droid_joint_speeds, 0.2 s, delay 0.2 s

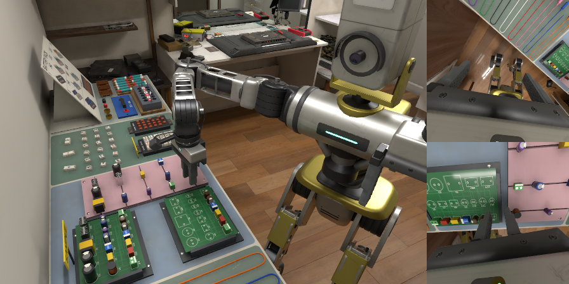R joints 102 86 -96 134 -85 93 64, 298 -316 69, 0 0 -100, -27 -96 0, 26. L joints 155 36 -121 95 139 -99 49, 361 180 327, 0 0 -100, 0 -100 0, 110. Torso joints 329. Base. Camera 742 162 639, -62 -54 -57, -66 75 0

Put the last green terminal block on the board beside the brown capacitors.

[-0.14, 0.13, 0.08, -0.25, -0.06, -0.01, 1.53, 0.76, 0.00, 0.00, 0.00, 0.00, 0.00, 0.00, 0.00, 0.00, 0.000, 0.000, 0.000, 0.00]
